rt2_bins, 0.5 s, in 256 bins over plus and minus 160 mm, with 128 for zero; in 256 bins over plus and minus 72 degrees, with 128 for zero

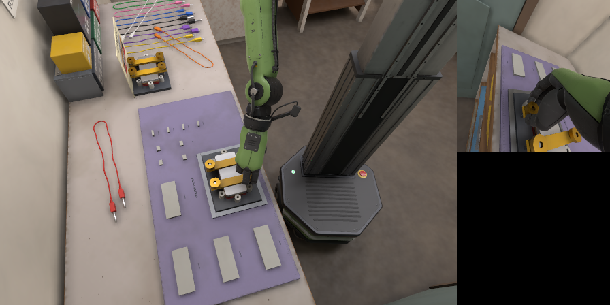R 273 -460 69, 4 -2 -100, 97 -24 4, 18, tips 15 30 124, 24 64 125, 7 63 125, -10 41 59. Base. Camera 601 -513 728, -51 -1 -86, -3 100 1

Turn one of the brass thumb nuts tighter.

0 128 128 128 130 133 75 250 129 132 124 128 126 127 128 125 126 127 129 126 128 128 128
